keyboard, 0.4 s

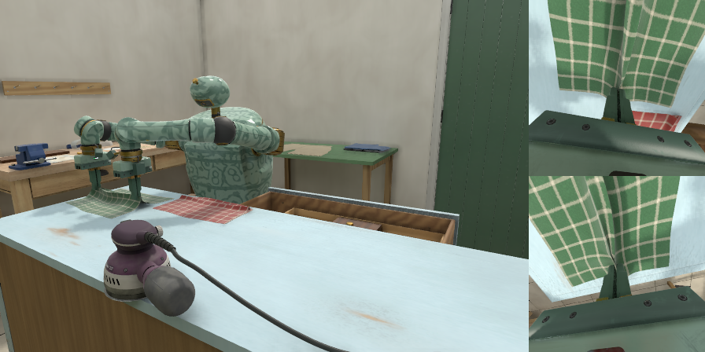R -621 310 1247, 0 100 0, -59 0 -81, 2. L -427 311 1111, 0 100 1, 60 -1 80, 2. Base. Camera 486, -1 22 97, 100 2 0

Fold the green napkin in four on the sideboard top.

R> a10 r65 s12 z3 L> a9 r65 s13 z2
